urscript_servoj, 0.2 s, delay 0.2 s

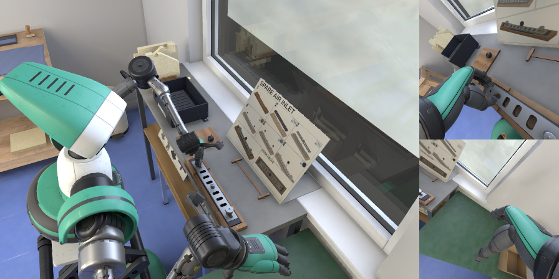R joints -54 82 118 103 96 -107 6, 329 -499 332, 0 0 -100, 100 0 0, 96, tips 15 -12 123, 21 106 124, 4 106 125, -13 107 122, -28 104 102. L joints 122 23 -113 115 84 -102 149, 439 91 54, 2 1 -100, -46 -89 -1, 23, tips 15 -28 125, 24 -66 125, 6 -66 125, -10 -41 66, -22 -39 60. Torso joints 219. Base. Camera 122 -771 981, 29 69 -67, 92 -39 0
servoj([-0.9430, 1.4251, 2.0545, 1.7947, 1.6669, -1.8708, 0.0987]) # right
rq_move(0) # right
set_thumb([0.015, -0.012, 0.123]) # right
set_index([0.021, 0.106, 0.124]) # right
set_middle([0.004, 0.106, 0.125]) # right
set_ring([-0.013, 0.107, 0.122]) # right
set_little([-0.028, 0.104, 0.102]) # right
servoj([2.1289, 0.4055, -1.9692, 2.0040, 1.4682, -1.7751, 2.5996]) # left
rq_move(194) # left
set_thumb([0.015, -0.028, 0.125]) # left
set_index([0.024, -0.066, 0.125]) # left
set_middle([0.006, -0.066, 0.125]) # left
set_ring([-0.010, -0.041, 0.066]) # left
set_little([-0.022, -0.039, 0.060]) # left
set_torso([0.219])
set_base([0.000, 0.000, 0.0000])

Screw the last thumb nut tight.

servoj([-0.9427, 1.4244, 2.0543, 1.7944, 1.6677, -1.8703, 0.0982]) # right
servoj([2.1323, 0.4093, -1.9714, 2.0121, 1.4600, -1.7671, 2.5683]) # left
rq_move(239) # left
set_thumb([0.016, -0.040, 0.122]) # left
set_index([0.023, -0.062, 0.124]) # left
set_middle([0.006, -0.062, 0.123]) # left
set_ring([-0.010, -0.041, 0.063]) # left
set_little([-0.021, -0.039, 0.058]) # left
set_base([0.000, 0.000, -0.0001])
